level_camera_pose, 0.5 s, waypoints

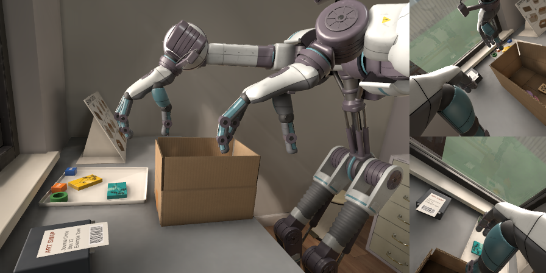R -143 158 641, 8 100 4, -97 9 -21, 73, tips 21 11 153, 30 105 154, 5 105 155. L 121 133 491, -1 100 1, 100 1 6, 119, tips 21 14 152, 30 -130 154, 6 -130 155. Base. Camera 1177, 2 25 97, 100 -7 0
R464539410508600504403509479073t500500500i500500500m500500500 L530533373499600501600501506119t500500500i500500500m500500500 B500500500

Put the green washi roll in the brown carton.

R434544411503600502402503483073m500501500
